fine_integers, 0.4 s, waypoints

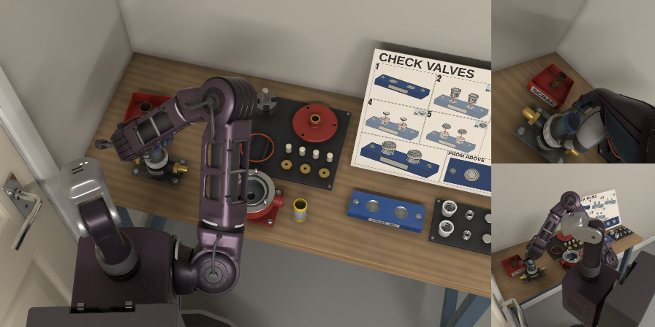R 423 -4 94, 0 1 -100, 96 -29 0, 39, tips 14 14 104, 18 66 105, 3 66 106, -10 57 102, -23 60 91. Base. Camera -413 -265 1425, 51 3 -86, -2 -100 -4
42346,-361,9391,-25187,-18688,-41,3901,1365,1428,10448,1816,6617,10521,296,6561,10570,-1038,5683,10186,-2267,6024,9138,0,0,0

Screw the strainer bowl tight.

42468,-226,9345,-30690,-6657,62,2456,1534,4524,9451,1722,4820,10119,409,5267,10273,-1041,5536,10183,-2264,6009,9136,3,6,0
